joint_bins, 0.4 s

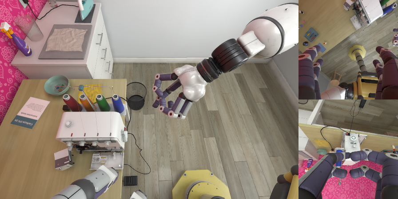R joints 125 38 -116 115 100 -35 -70, 713 -45 1064, 38 56 -74, -82 57 0, 0, tips 0 0 235, 29 18 173, -29 18 173, -29 -18 173. L joints -27 141 62 86 -45 109 -41, 566 368 1378, 0 0 -100, 11 -99 0, 202, tips 29 117 235, 29 -117 235, -29 -117 235, -29 117 235. Torso joints 559. Camera 565 224 1643, 29 -40 -87, -76 -65 5

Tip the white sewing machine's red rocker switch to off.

88 131 119 122 64 187 114 0 128 128 128 128 128 128 128 128 128 128 128 128 128 128 128 128 128 128 128 255 128 128 128 128 128 128 128 128 128 128 128 128 128
